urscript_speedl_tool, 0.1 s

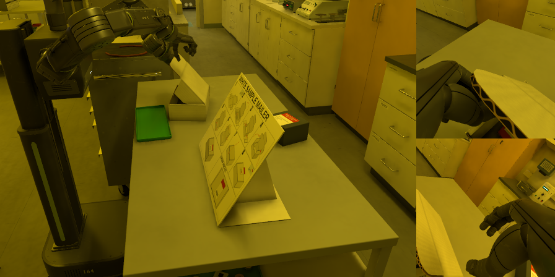R -95 352 1279, 8 97 25, 80 -21 57, 44, tips 13 11 104, 20 68 105, 5 68 106, -9 34 55, -18 33 50. L -113 498 1491, 47 80 -37, -42 -17 -89, 0, tips 13 -31 105, 20 -45 106, 5 -43 104, -9 -36 47, -18 -35 43. Base. Camera 621, -1 49 87, 100 2 0

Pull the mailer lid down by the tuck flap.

speedl(in_tool([0.071, 0.017, -0.001, 0.25, -0.24, -0.69]), a=5) # right
rq_move(117) # right
set_thumb([0.000, 0.000, 0.000]) # right
set_index([0.000, 0.000, 0.000]) # right
set_middle([0.000, 0.000, 0.000]) # right
set_ring([0.000, 0.000, 0.000]) # right
set_little([0.000, 0.000, 0.000]) # right
speedl(in_tool([0.000, 0.000, 0.000, 0.00, 0.00, 0.00]), a=5) # left
rq_move(255) # left
set_thumb([0.000, 0.000, 0.000]) # left
set_index([0.000, 0.000, 0.000]) # left
set_middle([0.000, 0.000, 0.000]) # left
set_ring([0.000, 0.000, 0.000]) # left
set_little([0.000, 0.000, 0.000]) # left
set_base([0.000, 0.000, 0.00])
